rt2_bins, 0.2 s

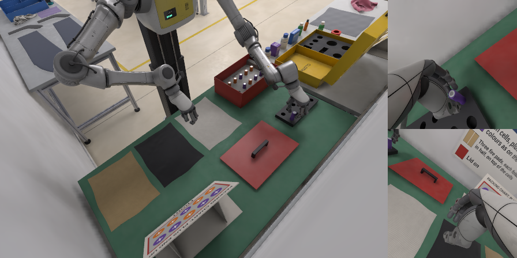R 491 -272 1003, 0 0 -100, 100 1 0, 30, tips 15 27 134, 26 73 135, 6 74 135, -11 43 71. L 778 185 889, 0 0 -100, -100 -1 0, 28, tips 15 -29 134, 26 -72 136, 7 -73 135, -11 -43 71. Base. Camera 1033 -598 1727, -52 33 -79, 65 76 -11

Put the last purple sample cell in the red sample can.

0 128 128 128 128 128 128 181 128 128 128 128 128 128 128 128 128 128 128 128 128 128 127 128 128 128 186 128 128 128 128 128 128 128 128 128 128 128 128 128 128 128
